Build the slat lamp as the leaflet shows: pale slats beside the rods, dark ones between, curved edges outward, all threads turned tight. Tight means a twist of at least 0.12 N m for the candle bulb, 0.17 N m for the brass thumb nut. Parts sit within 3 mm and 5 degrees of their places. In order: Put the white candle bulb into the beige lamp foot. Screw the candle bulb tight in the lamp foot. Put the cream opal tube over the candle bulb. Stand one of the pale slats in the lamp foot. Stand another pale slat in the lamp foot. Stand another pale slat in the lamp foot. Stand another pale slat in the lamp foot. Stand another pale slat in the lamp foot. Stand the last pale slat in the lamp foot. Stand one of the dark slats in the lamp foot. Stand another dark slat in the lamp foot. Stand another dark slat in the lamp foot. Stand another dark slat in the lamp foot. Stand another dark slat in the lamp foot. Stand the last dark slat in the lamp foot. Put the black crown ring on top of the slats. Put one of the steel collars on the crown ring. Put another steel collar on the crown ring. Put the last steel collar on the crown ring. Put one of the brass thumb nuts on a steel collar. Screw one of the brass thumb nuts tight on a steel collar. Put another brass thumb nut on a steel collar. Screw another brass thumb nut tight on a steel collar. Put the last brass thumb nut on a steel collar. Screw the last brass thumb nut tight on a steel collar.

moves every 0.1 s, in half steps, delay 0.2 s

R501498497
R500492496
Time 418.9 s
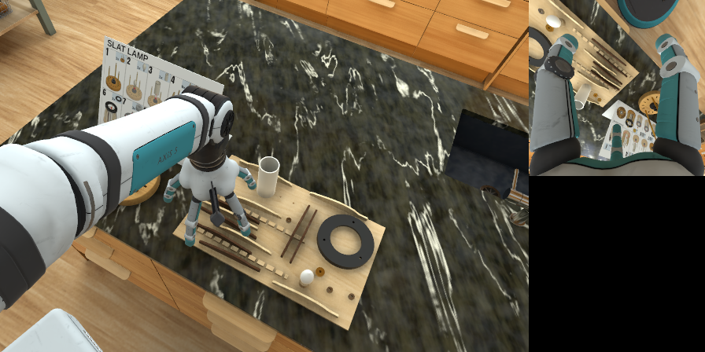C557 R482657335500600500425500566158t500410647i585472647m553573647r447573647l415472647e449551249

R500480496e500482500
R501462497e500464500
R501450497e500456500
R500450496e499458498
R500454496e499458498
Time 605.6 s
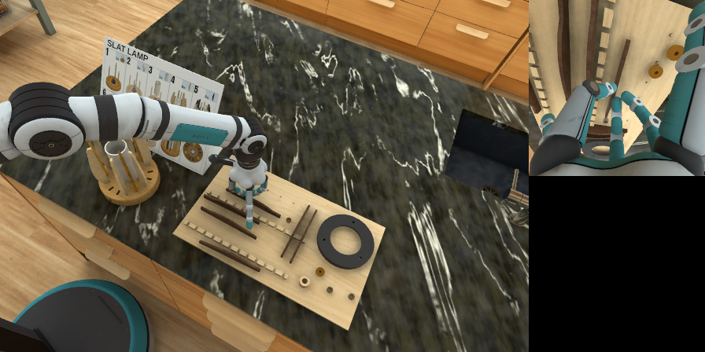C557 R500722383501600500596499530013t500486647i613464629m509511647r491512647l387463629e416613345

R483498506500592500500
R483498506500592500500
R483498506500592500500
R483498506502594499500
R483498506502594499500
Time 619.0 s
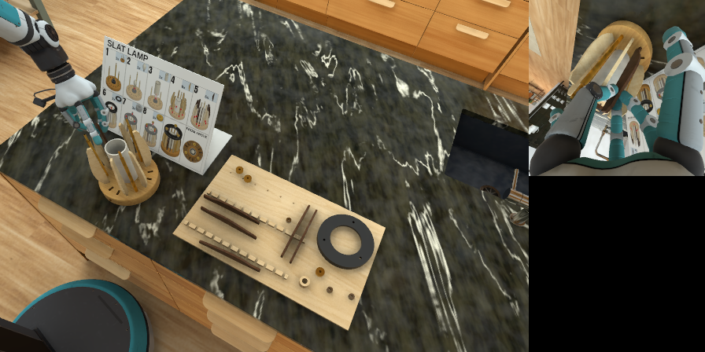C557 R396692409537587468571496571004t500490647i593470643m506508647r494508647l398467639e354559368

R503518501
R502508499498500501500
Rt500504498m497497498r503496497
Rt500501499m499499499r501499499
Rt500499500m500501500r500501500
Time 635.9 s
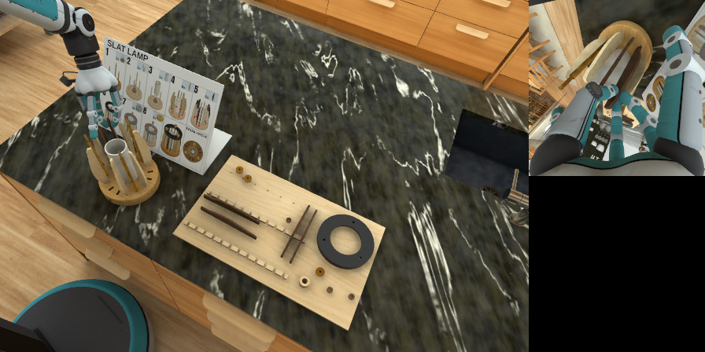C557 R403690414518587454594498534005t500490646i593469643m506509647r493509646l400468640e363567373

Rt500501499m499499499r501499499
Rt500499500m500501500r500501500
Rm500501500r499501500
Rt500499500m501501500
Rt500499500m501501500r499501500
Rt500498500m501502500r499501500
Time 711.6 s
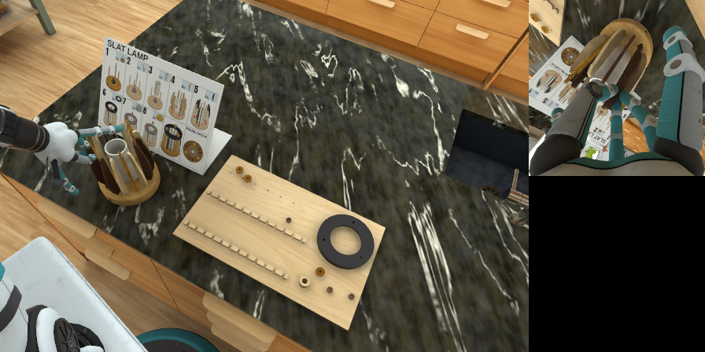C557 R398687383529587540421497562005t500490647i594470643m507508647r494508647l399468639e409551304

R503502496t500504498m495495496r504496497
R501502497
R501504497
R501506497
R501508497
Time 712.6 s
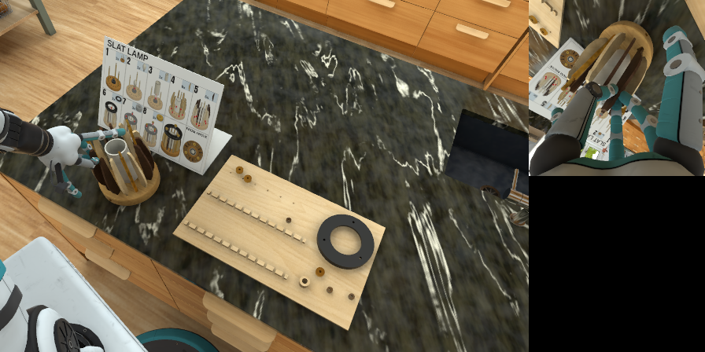C557 R399690383529587540421497562004t500489647i594470643m506508646r493507647l399468639e408552305

hold
Rr504496497
hold
hold
R502492499
R502484499
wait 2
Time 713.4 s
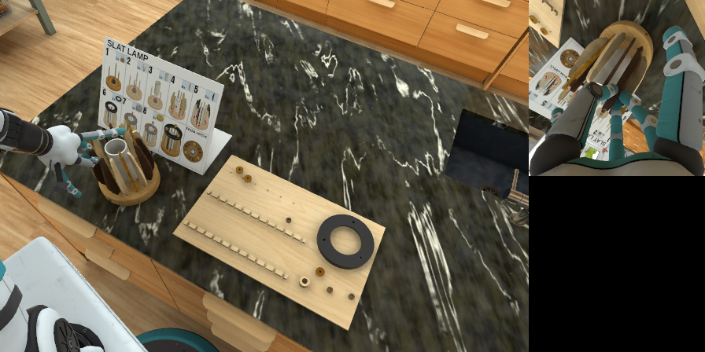C557 R399688383529587540421497562005t500490647i594470643m506508646r494508647l399468639e409551304

hold
hold
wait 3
R504496494
R505494488
hold
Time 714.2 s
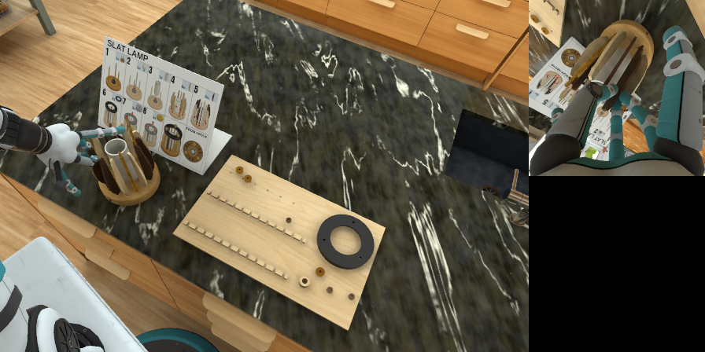C557 R399688382529587540421497562005t500490647i594470643m506508646r494508647l399468639e409551304

hold
hold
R502502499
R501506497
R501506497
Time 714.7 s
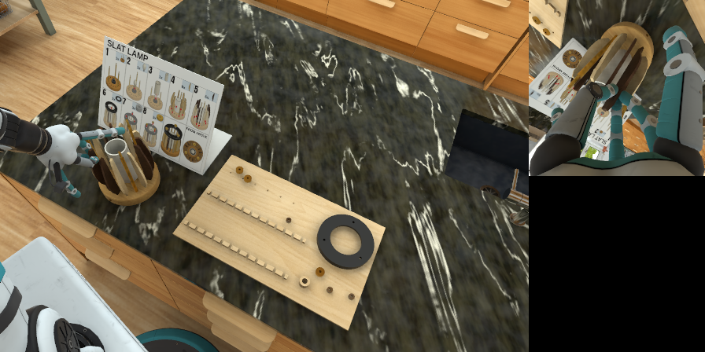C557 R399688382529587540421497562005t500490647i594470643m506508646r494508647l399468639e409550303

R501506497
R502506499
R502504499
hold
hold
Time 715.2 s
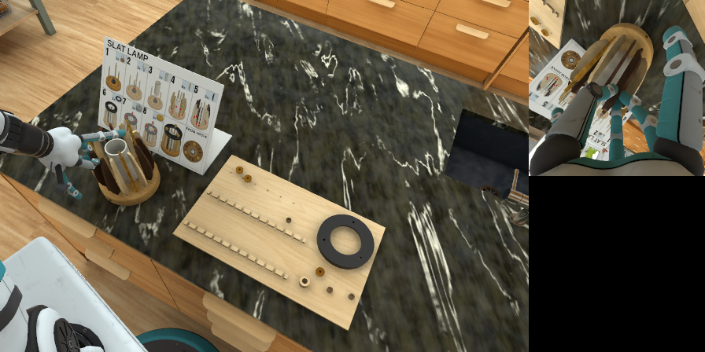C557 R399690382529587540421498562005t500490647i594470643m506508646r494508647l399468639e409551305

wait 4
R501490497
R501484497
R501486497
hold
hold
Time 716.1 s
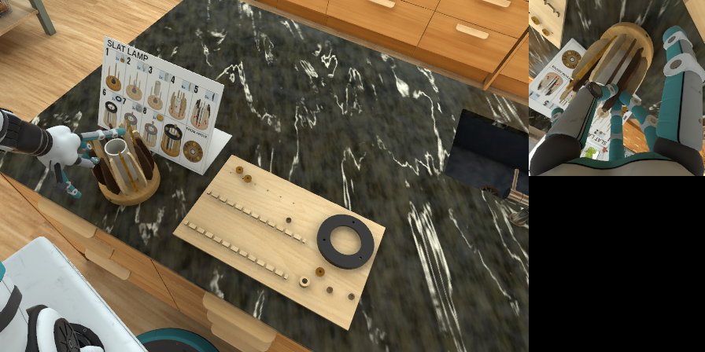C557 R399688382529587540421497562005t500490647i594470643m506508646r494508647l399468639e409550303

hold
hold
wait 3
R495500503498502496500
R487500506498502492500
R490500503498502492500
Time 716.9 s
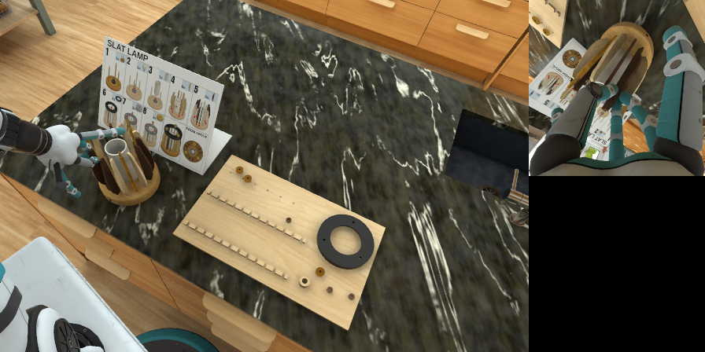C557 R399688382529587540421498562005t500490647i594470643m506508646r494508647l399468639e409551304

hold
R501498497
hold
hold
hold
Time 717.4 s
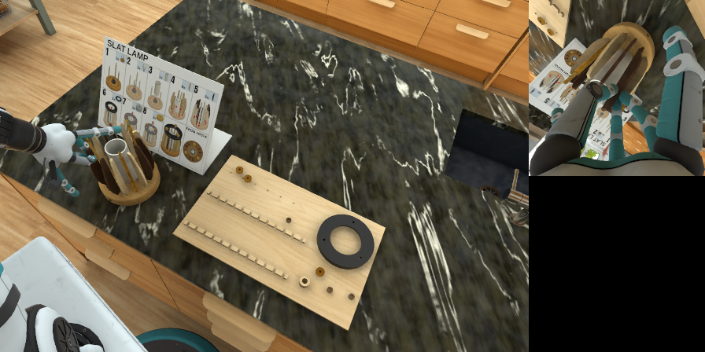C557 R398688383533586538422502563005t500490647i594470643m506508646r494508647l399468639e407552305

hold
hold
hold
R502502499
R502504499
R501506497
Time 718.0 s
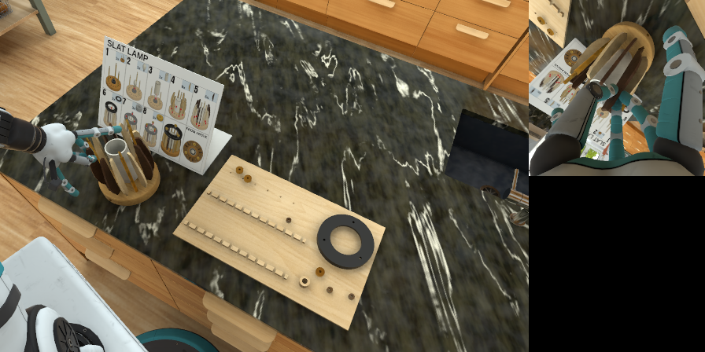C557 R398688383533586538422502563005t500490647i594470643m506508646r494508647l399468639e407553305

R501506497
R501506497
R501506497
R501504497
Rr503495497
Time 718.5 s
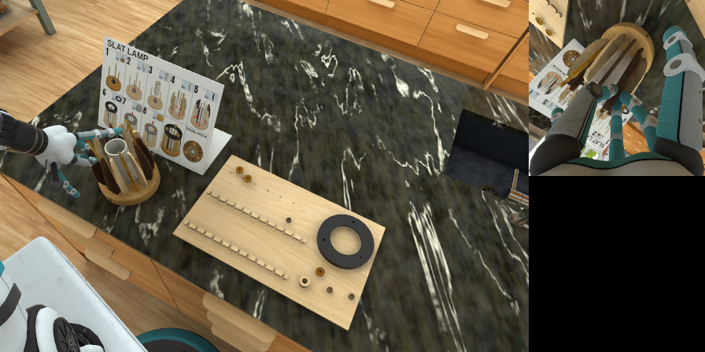C557 R397690383533586538422502563005t500490647i594470643m506508646r494508647l399468639e406554306

hold
hold
hold
hold
hold
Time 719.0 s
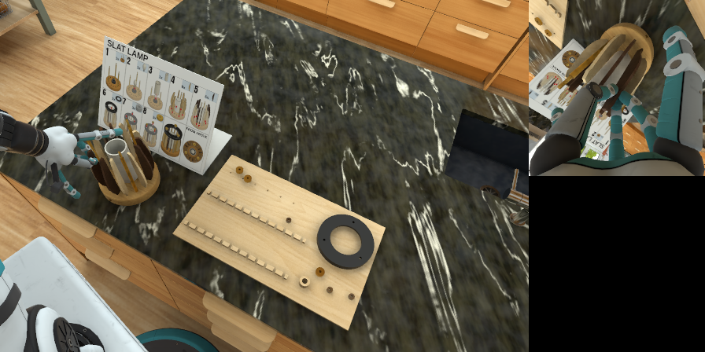C557 R397691383533586538422502563005t500489647i594470643m506508646r493507647l399468639e406554306

R503504496
R503510496501498502500
hold
Rt500504498m498497498r502497498
R501498497t500501499m499499499r501499499
Rt500499500m500501500r500501500l499500500
hold
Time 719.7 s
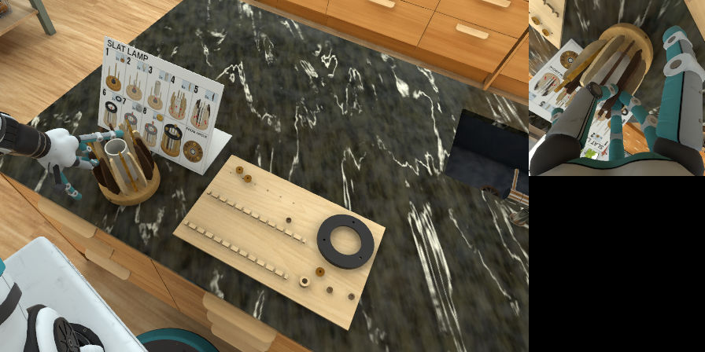C557 R398692383532586539422501562005t500489647i594470643m506508646r493508647l399468639e406554307

Rt500499500m501501500r499501500
Rt500499500
Rt500497500m502502500r498502500l501500501
Ri501500499m501502500r498502500l501500501
Ri509497494r499502500l495498496
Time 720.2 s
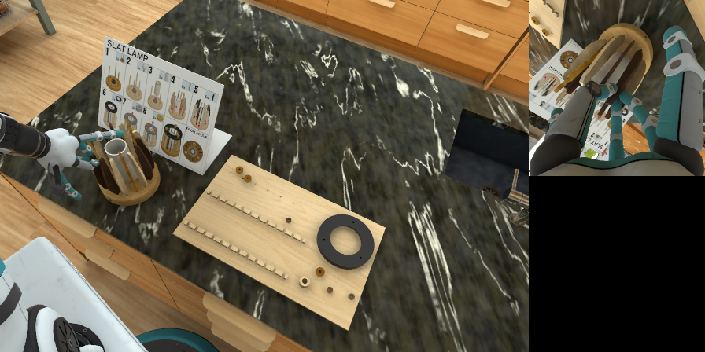C557 R398692383532586539422501562009t500487647i594470643m508510647r492509647l399468639e406554307

Rt500500499i512496492l493497494
Rl492497493
Ri507498495
Ri504499497l496499497
Ri503499498l496499497
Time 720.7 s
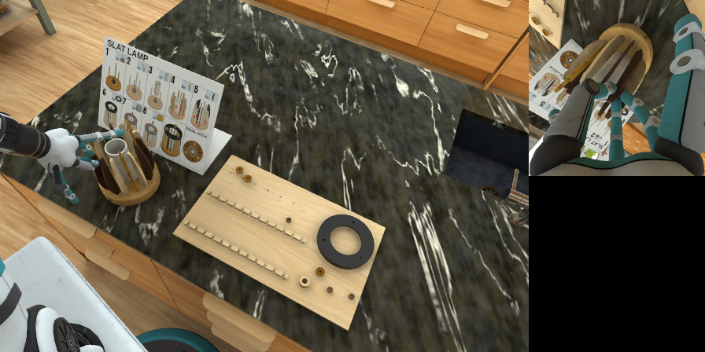C557 R398692383532586539422501562013t500486647i604466636m509511647r491511647l395466636e406554307

Rl496499497
R501498497498500501500
R499488494490500507500
R496476491481500516500
R495470489475500522500i501499499l498499498
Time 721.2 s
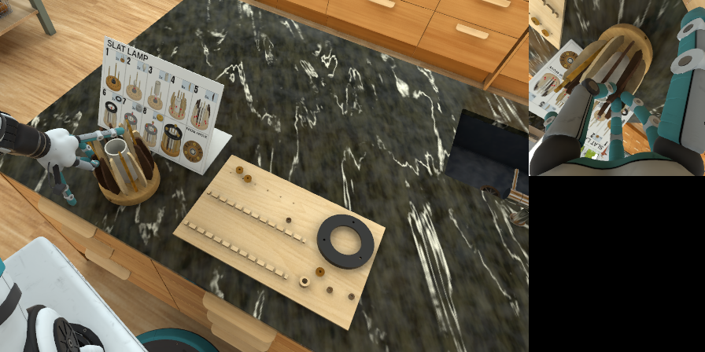C557 R397692382531588536422501562013t500486646i608465633m509511647r491511647l391465633e407554307

R495472489470500524500i503499497l498499498
R495474489469500527500i504499497l497499497
R494472492469500527500
R493474490472500525500i502499498
R493474490477500521500
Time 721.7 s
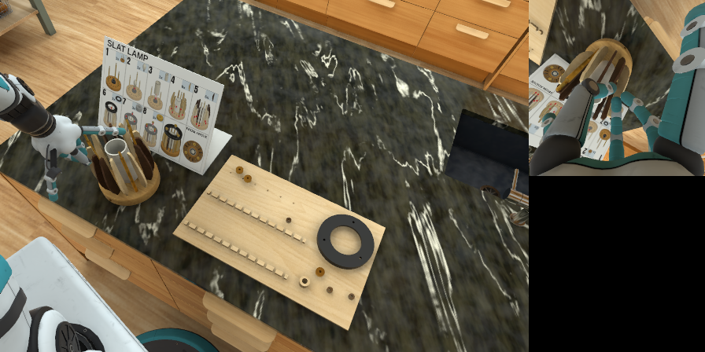C557 R395685379510599512422500562013t500486646i612464630m509511647r491511647l388464630e415550305

R496482491485500514500
Ri503499497
hold
R501498497
Rr500501500
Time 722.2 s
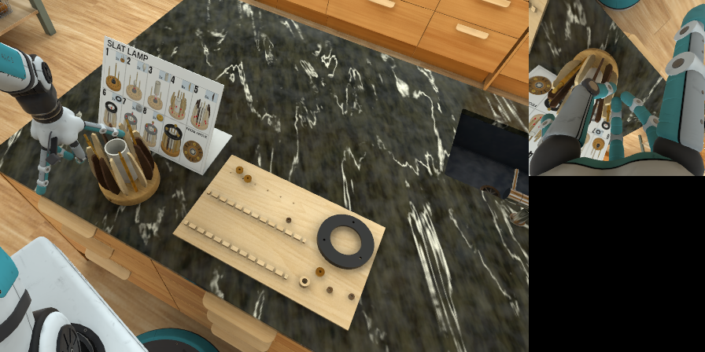C557 R393681378499600501422499562013t500486646i611464631m509511647r491511647l388464629e418549306

Rt500489504m506509504r494509504
Rt500457508i502500498m525535507r475535507
Rt500424497i501500498m545562498r456562498l500500499
Rt500414479i501500498m550569484r450569484
Rt500438475m540556475r460556475
Rt500467480m523532478r477532478
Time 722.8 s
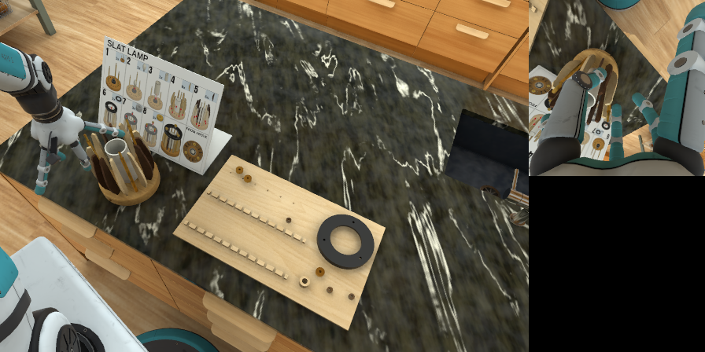C557 R393681378499600501422499562117t500430652i611464631m538552653r462552654l388464630e418549306

Rt500489492i503499496
Rt500493494
Rt500496496
Rt500499497
R501496497t500501500i503499497m500499501r501499501l501500501
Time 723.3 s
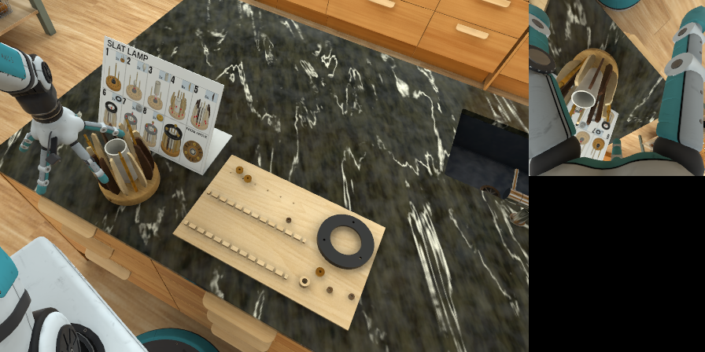C557 R393681378499600501422499562158t500383629i609465633m569595629r431595629l388464629e418549306

R501466497t500504503i499500499m497496503r503496503l505502503
R503430496t500508506i495501501m495493505r505493505l509503505
R526410494500502500500t500510508i492502503m493491507r506491506l511504507
R557412489500506500500t500511509m493491507r507491507l511503507
R591438486500510500500t500510508i496502501m494492507r506492507l505502504
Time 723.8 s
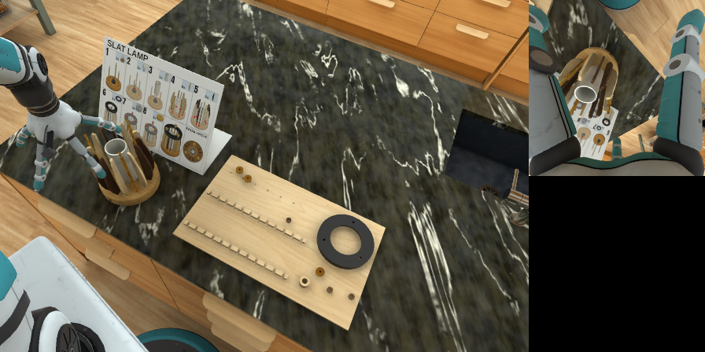C557 R394672378499600501422498562158t500389632i605466636m566590633r434590633l395466633e421545299

R614472483499514498500t500504503i495502503m498497502r502497502l504501503
R625492482499516498500t500503502m498496503r502497503l503501503
R627498481499518498500t500502501m498497502r502496502l504501502
R626500479500520500500t500501500i501500499m501500500r500500501l500500501
R625500477500522500500t500501501i499500501m499499501r501499501l501500501
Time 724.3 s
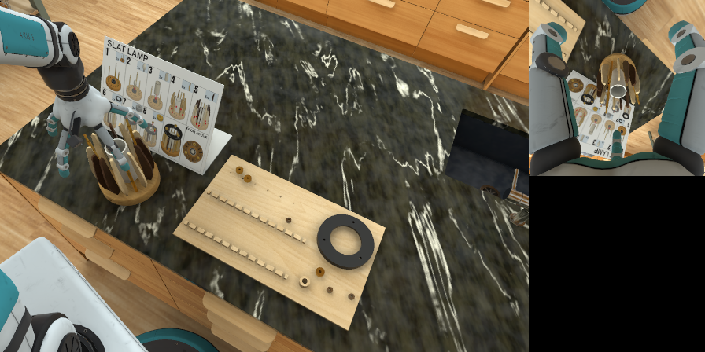C557 R421661374499600501429498571158t500399640i596469639m560582639r440582639l403469639e431539289

R626498479499524498500t500502501i497501502m498497502r503497502l504501502
R626498479499524498500t500499500i502499500m500500501r501499501l502500501
R626500479499526498500t500499500i499500501m500500501
R628500478499526498500t500499499m500501499r499501499
R628500478501526497500
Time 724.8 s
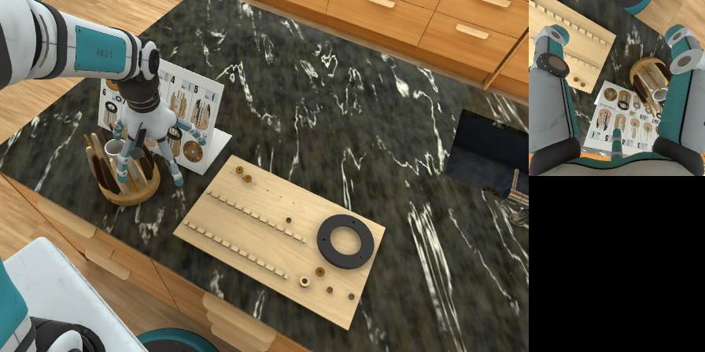C557 R452661369498600501444498583158t500401641i595469640m558580641r442579642l406469641e439539287

R626498479501526497500t500501500
R626498479499528498500
R626500479499528498500
R627500481499526498500
R626500479499526498500
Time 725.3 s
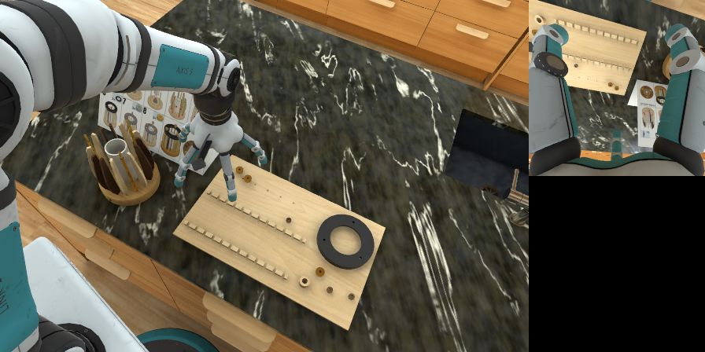C557 R486661364499600501466498594158t500400640i595469641m558581640r442580641l405469641e449540288

R626500479501526497500
R626498479501524497500
R626498479499524498500
R626498479499522498500
R624500480501520497500
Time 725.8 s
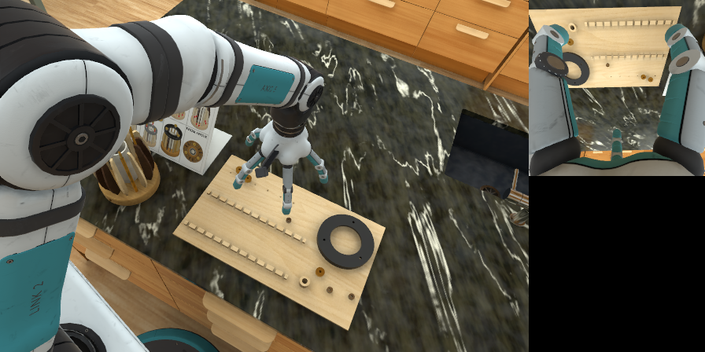C557 R520661359499600501490499599158t500400641i595469641m558581640r442580641l405469641e463546291

R623500478501520497500
R623502478499518498500
R624508480499514498500
R606536483502510499500
R582572486502508499500
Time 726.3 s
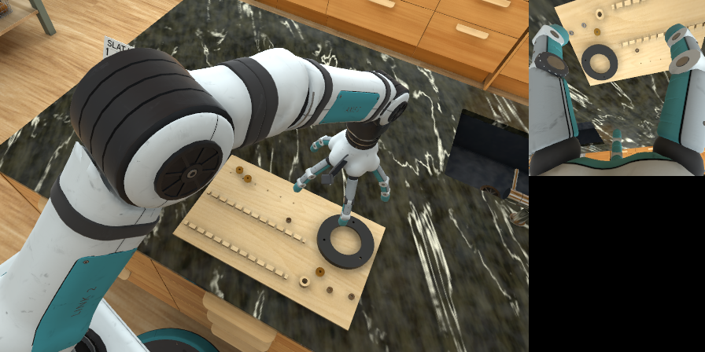C557 R554661354500600501509499600158t500400641i595469641m558581640r442580641l405469641e481557295

R548602489
R518618495
R500624500
R496626500
R495626498
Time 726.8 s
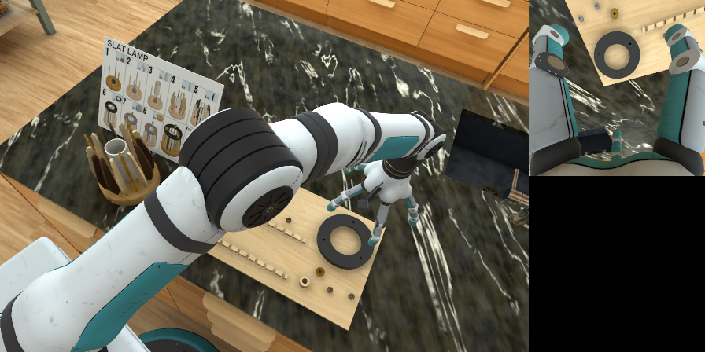C557 R573686351499600501515499599158t500400641i595469641m558581640r442580641l405469641e498579300

R496622497
R497606499
R497586499
R497552499
hold
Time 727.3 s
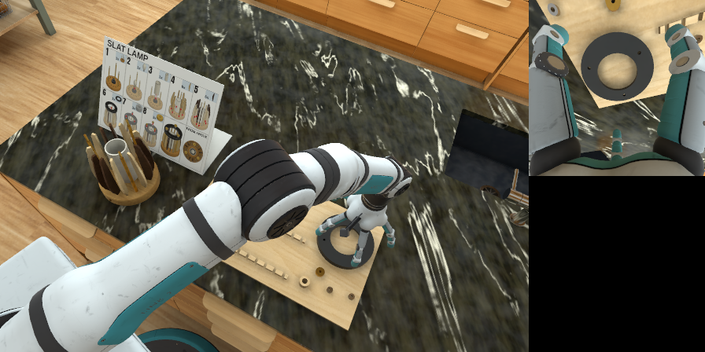C557 R573717351499600501515499599158t500400641i595469641m558581640r442580641l405469641e504597304

R499498498
hold
hold
hold
hold
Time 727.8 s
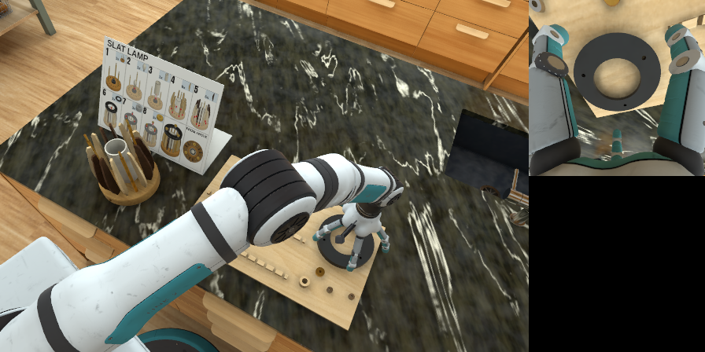C557 R573722351500600501515499599158t500400641i595469641m558581640r442580641l405469641e505598304

hold
hold
R497498499
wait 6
R496512497
R496526497497498499500
R496536497
R497538499
R497530499
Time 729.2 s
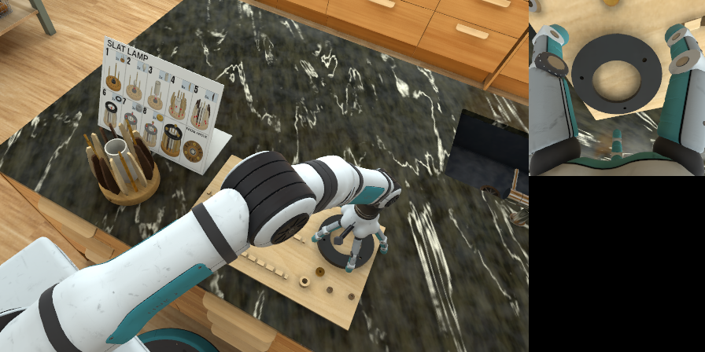C557 R572726351500600500514500599158t500400641i595469641m558581640r442580641l405469641e505602305

R497520499
R499512498
R498508496
hold
hold
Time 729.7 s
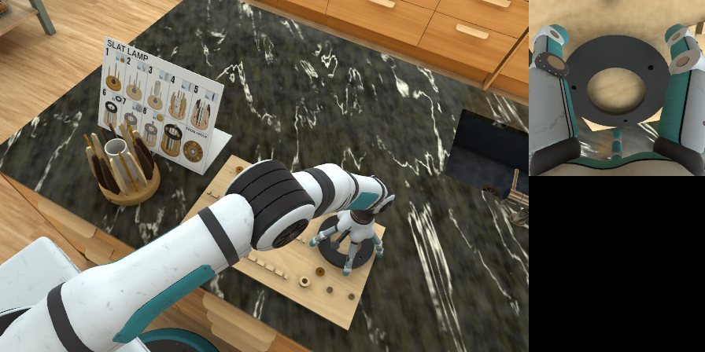C557 R572733351500600500514500599158t500400641i595469641m558581640r442580641l405469641e506606306

Rt500501501i498501501m501500500l502501501
Rt500504503i495502503m499498502r502497503l505502503
hold
Rt500504503m498497503r502497503
Rt500503502i497501502m497496503r504495503l503501502
Rt500503501i497501502m497496503r504495503l503501502
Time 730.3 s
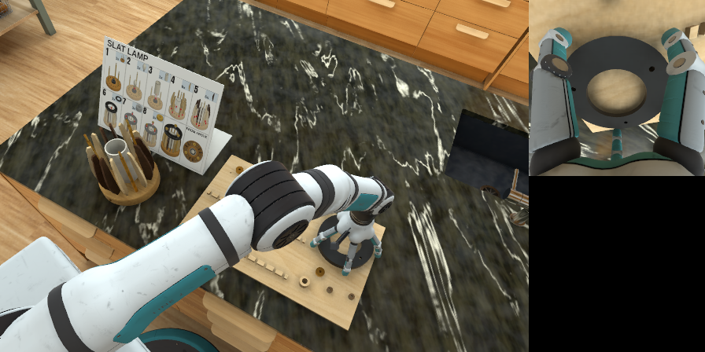C557 R572733351500600500514500599158t500404644i590471643m558579642r443578643l410470644e506606306

Rt500503502i497501502m497495503r504495503l503501502
Rt500503502i496501502m497496503l504501502
Ri496501502m497496502r502497501l504502502
Rt500503501i496501501m497496501r501499501l504502501
Rt500504500i496502500m497496500l504502500
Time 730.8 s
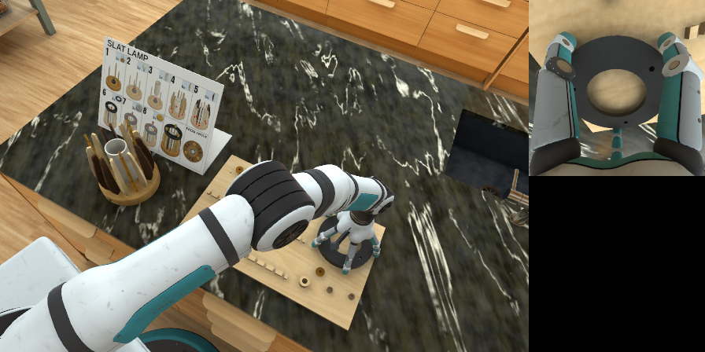C557 R572733351500600500514500599158t500409646i586472646m554573646r447573646l414472646e506606306

Rt500504500i499501500m499500500l501500500
Rt500501500i495502502m497496502r503495502l505502502
Rt500506503i487504505m492488505r509487504l514504505
Rt500512504i478506506m486480506r514481506l522507506
R499498498t500514504i477507505m486480505r514481505l523508505
Rl522508505
Ri478508505m486482505r513483505
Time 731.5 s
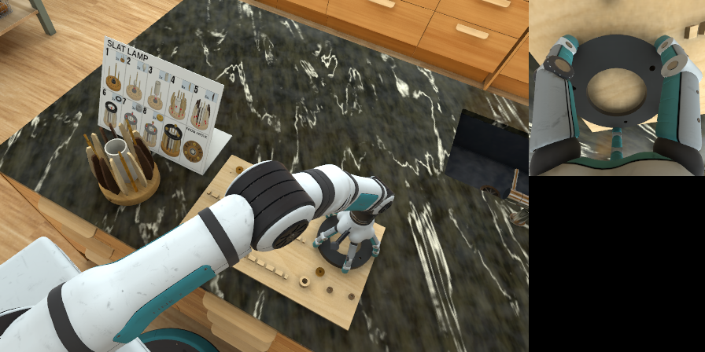C557 R572733351500600500514500599158t500412647i583473647m551570647r449570647l417473647e506606306

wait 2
R499494498
R499488498
R499474498
R497460499
R487438502500496500500
R473424505500490500500
R438428515500482500500
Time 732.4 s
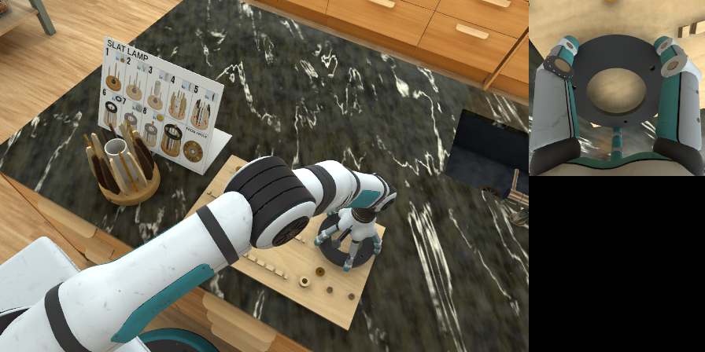C557 R572727351500600500513500599158t500412647i583473647m551570647r449570647l417473647e504599305

R404442523500474500500
R387454530500466500500
R386458531499462503500
R384460532499458503500
R383460530501454502500i478506505m487481505l522509505
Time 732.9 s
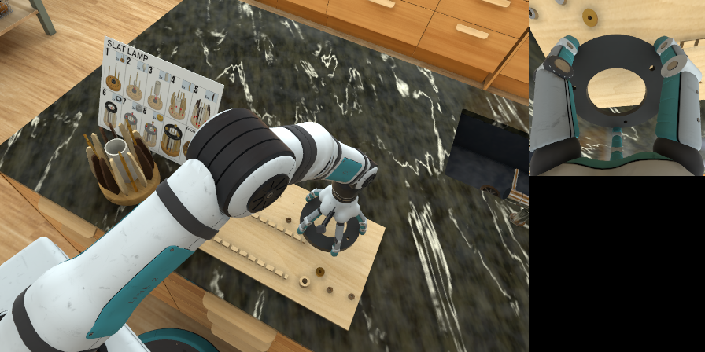C557 R550711357501600500490500600158t500412647i583473647m551570647r449570647l417473647e491578308

R385462529501452502500
R385460529499452503500
R385460529498450501500
R385460529501448502500
R385462529501446502500
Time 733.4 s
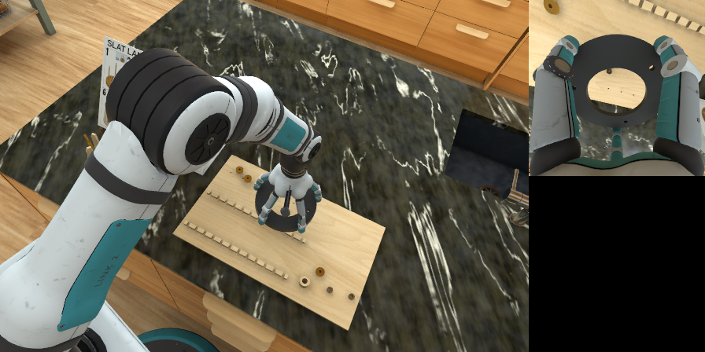C557 R519701366500600500449500586158t500412647i583473647m551570647r449571647l417473647e473563310

R386460528501444502500
R386460528499444503500
R385460529499446503500
R386462531501448502500
R385460529501448502500
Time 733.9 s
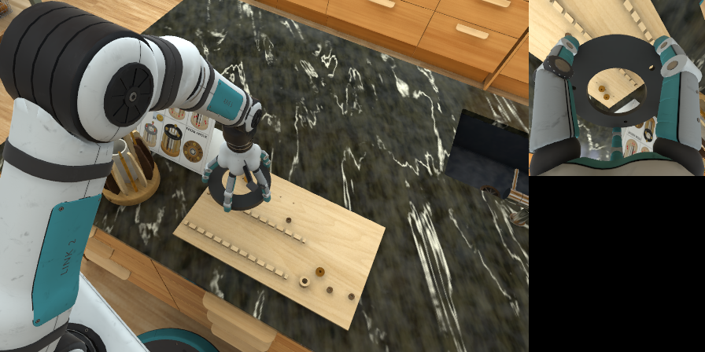C557 R488691374500600500413500549158t500412647i583473647m551570647r449571647l417473647e456554310

R386460528501448502500
R386460528501450502500
R386462528499454503500
R385460529499456503500
R386462531501460502500
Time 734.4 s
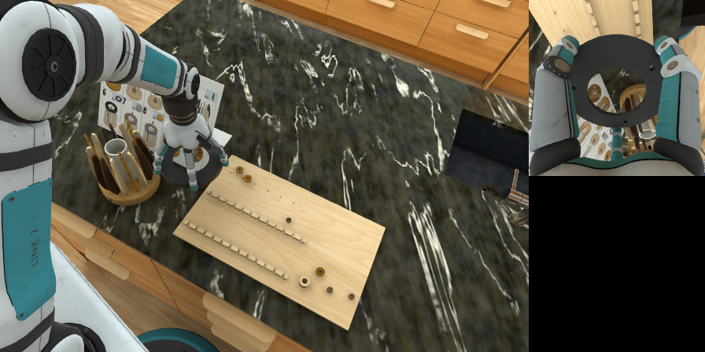C557 R460682382500600500400500508158t500412647i583473647m551570647r449571647l417473647e444550308

R385464529501462502500
R389474529500468500500t500514504i478508505m486482505r512484505l522508505
R396486525500474500500
R410500521501482502500
R426508517501490502500
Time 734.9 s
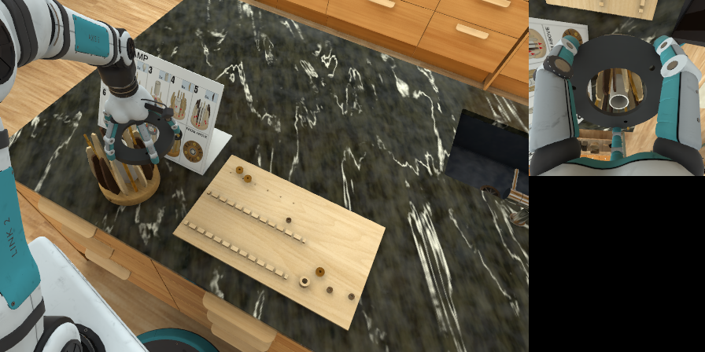C557 R426673392500600499405500469158t500412647i583473647m551570647r449571647l417473647e430551310

R444512513
R457508508
R477504503501500502500
hold
hold
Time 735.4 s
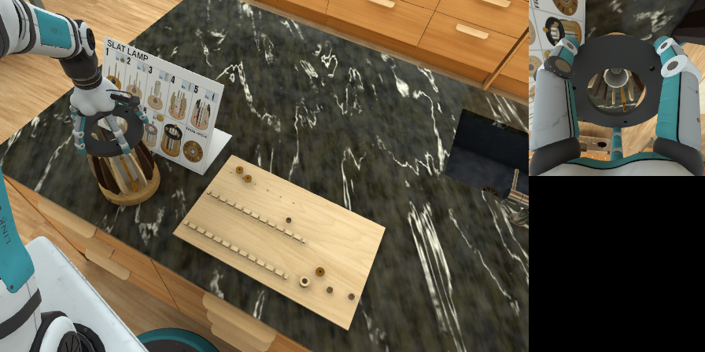C557 R409675397500600499407499463158t500412647i583473647m551570647r449571647l417473647e424555314

hold
hold
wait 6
R502496495
hold
hold
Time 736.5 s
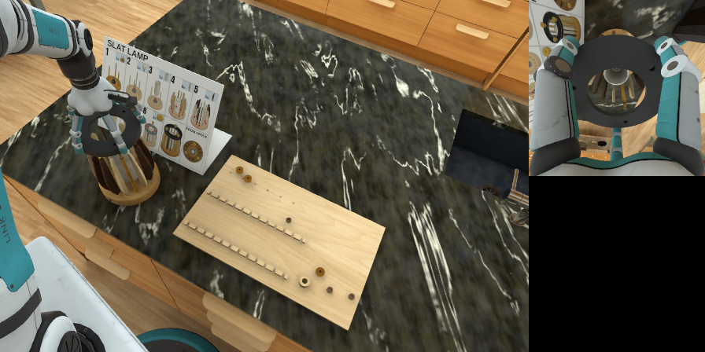C557 R409675397499600500407499462158t500412647i583473647m551570647r449571647l417473647e424555314

hold
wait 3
R501498497501498497500
R501500497501496497500i478506505m487481505l523509505
R498506496
R500512496
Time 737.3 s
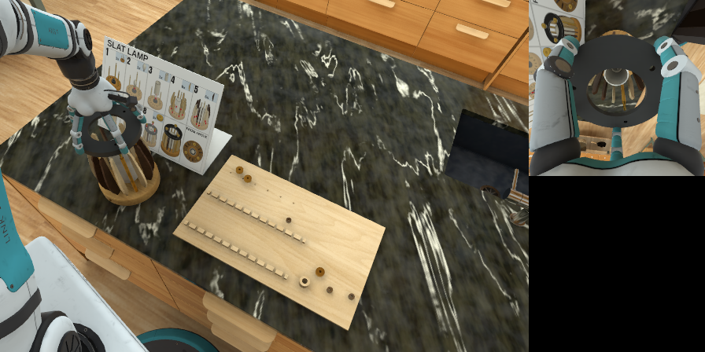C557 R409676397500600500408500461158t500412647i583473647m551570647r449571647l417473647e424555314

R501516497
R501514497
R501512497
R500508496
R500506496
